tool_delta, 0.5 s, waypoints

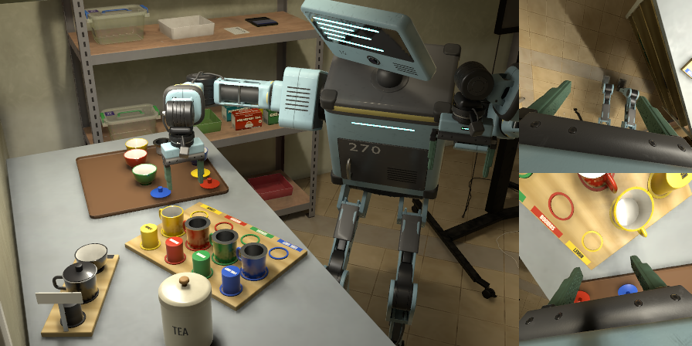R -214 768 1411, 0 100 0, -91 0 -41, 81. L 457 597 1163, 0 100 0, -94 0 33, 110. Base. Camera 1654, 0 46 89, 100 0 0

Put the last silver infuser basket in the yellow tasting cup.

R310479516500499546500 L500500500 B500500500
